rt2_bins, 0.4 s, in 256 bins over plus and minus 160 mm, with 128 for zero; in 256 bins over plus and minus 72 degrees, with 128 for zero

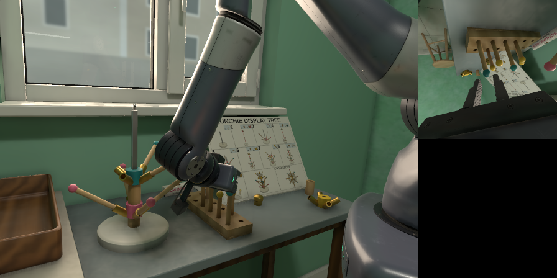R 438 -76 135, 0 -87 -50, 100 0 0, 27. Camera 178 499 357, 47 -87 -17, -87 -48 5

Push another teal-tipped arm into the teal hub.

0 129 110 86 128 128 128 193
